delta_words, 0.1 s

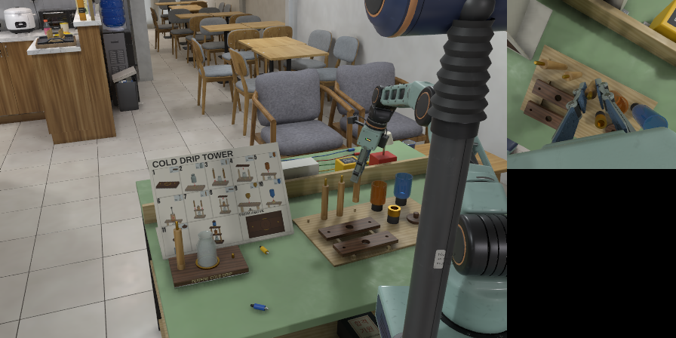R 329 656 1374, -22 97 12, 46 0 89, 21. Base. Camera 805, -1 41 91, 100 2 0

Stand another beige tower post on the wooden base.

R up 47 tipaway 0 close 9 B500500500
